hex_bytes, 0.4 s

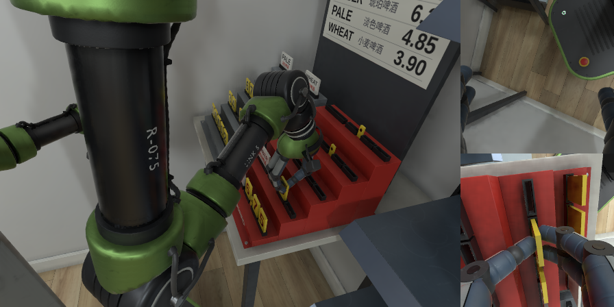R 130 436 437, -13 99 -4, -96 -13 -24, 0, tips 0 -8 144, 12 9 146, -12 9 145. L -291 577 565, 44 89 -13, -82 35 -46, 126, tips 0 75 145, 12 -74 147, -12 -74 147. Base. Camera 549, 1 62 78, 100 -1 0

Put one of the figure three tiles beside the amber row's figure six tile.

7FC7FA802800800800FFF800800800800800800800800800800800800800800800000800800800800800800800800800800800800
